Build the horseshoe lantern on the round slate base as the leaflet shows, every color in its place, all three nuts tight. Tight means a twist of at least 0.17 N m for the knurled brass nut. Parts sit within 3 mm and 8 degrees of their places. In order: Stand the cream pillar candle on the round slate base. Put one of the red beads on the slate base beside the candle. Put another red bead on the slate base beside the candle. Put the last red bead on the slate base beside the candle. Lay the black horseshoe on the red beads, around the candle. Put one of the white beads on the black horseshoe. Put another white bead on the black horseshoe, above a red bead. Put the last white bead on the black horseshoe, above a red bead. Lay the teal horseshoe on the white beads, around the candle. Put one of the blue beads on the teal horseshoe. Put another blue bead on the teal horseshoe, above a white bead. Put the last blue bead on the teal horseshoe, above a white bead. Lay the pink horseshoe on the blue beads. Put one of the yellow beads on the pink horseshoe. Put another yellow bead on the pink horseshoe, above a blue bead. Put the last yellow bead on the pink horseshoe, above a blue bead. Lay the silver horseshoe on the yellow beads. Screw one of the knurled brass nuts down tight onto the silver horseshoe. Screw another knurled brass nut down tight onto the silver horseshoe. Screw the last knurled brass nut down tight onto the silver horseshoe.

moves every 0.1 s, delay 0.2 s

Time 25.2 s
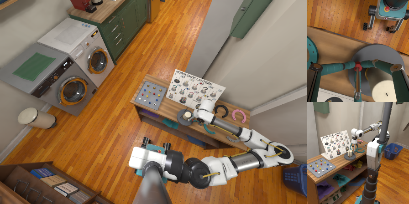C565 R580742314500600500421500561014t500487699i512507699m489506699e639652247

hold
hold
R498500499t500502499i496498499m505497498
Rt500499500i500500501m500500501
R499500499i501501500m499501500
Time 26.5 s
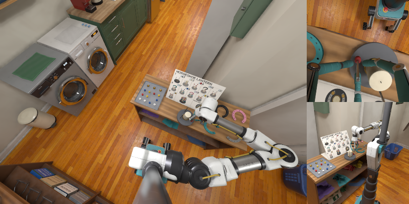C565 R580724314500600501421500561026t500481699i517510699m483509700e639645244

R463450530t500499500
R448471543
R441488549e468477569
R438501550e464484568
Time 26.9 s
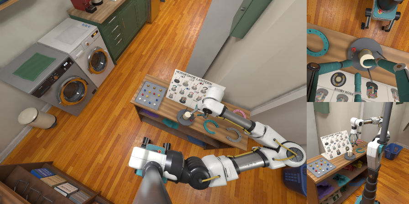C565 R572703321500600501421500561028t500480700i518510699m482510700e633633259

R438508550e460490565
R439512550e457496562
R439514550e455501558
R440516550e452504554
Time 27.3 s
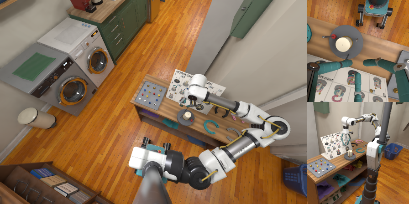C565 R551703338501600499420501561028t500479700i518510699m482510700e619628283

R440517549
R440519549
R440519549
R440520549e439515540
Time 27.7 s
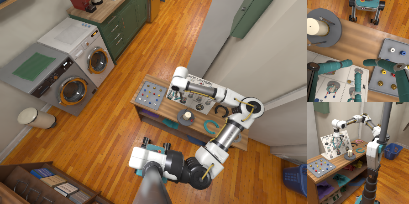C565 R531709355501600499421501561028t500479700i518510699m482510700e600630302

R441522548e436517536
R445530546e438522530
R451540540
R464549530
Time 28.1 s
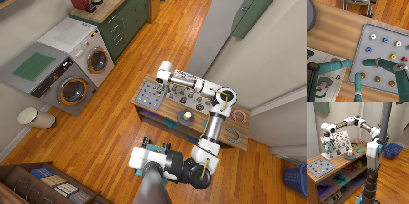C565 R510717372501600499421501561028t500479700i518510699m482510700e577636316

R477551520
R489545509
R496533503
R499518500
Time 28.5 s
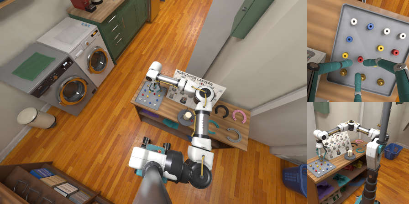C565 R499734382501600499421501561028t500479700i518510699m482510700e565647320

R499507499
hold
R499500499
Re498497500
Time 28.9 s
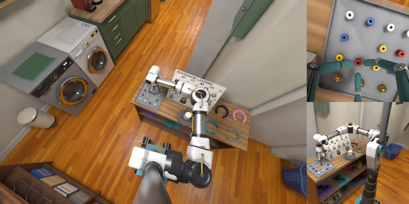C565 R498740383500600500421500561028t500479700i518510699m482510700e564650321

hold
hold
hold
R499509499
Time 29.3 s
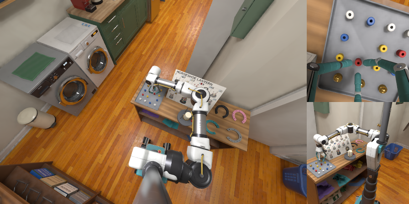C565 R498741383500600500421500561028t500479700i518510699m482510700e564649321

R499518500
R499523499
R499519500
R499512499
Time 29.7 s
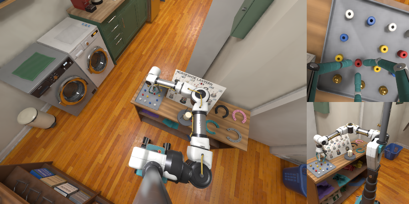C565 R498745383500600500420500561028t500479700i518510699m482510700e563652321

hold
hold
hold
hold
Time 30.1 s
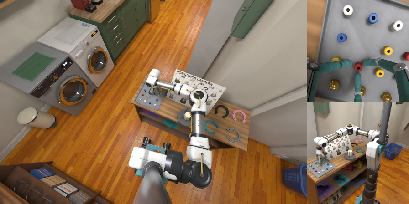C565 R498749383500600500420500561028t500479700i518510699m482510700e563654321

Rt500505500i496498500m505497500
hold
Rt500505500i496498500m505497500
Rt500504500i496498500m503498500
Rt500504499i496497499m505497498
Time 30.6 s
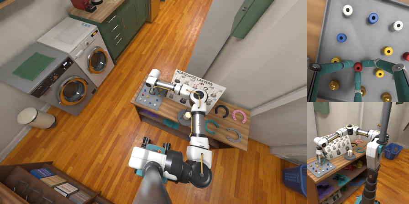C565 R498749383500600500420500561018t500484700i514508699m487507700e563654321

Rt500507497i492495497m509495496
R499490499
R499476499t500507498i491495497m509495497
R503457495m508494497e509476497
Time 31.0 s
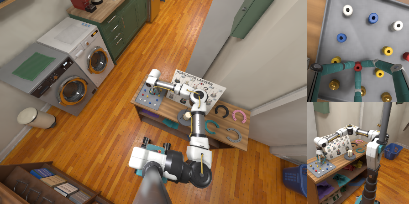C565 R498748383500600500420500561014t500487699i512507699m489507699e563654321

R510441486e522465492
R521436474
R533442461
R542454451e559467473
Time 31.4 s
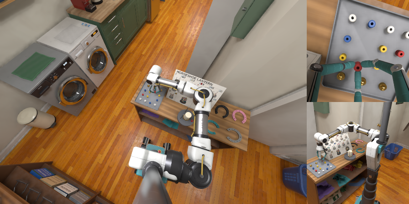C565 R502731379500600501421500561014t500487699i512507699m489506699e571643319

R548465445
R550472441
R551476440
R552479440e559487454
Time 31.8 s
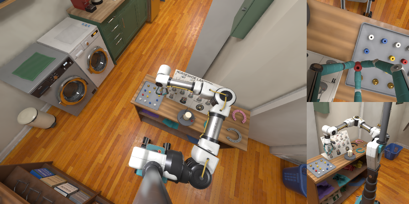C565 R518717362500600501421499561014t500487699i512507699m489506699e592633308

R552482439e557489449
R552486438e555495445
R552490438e554500440
R551495441e549504438
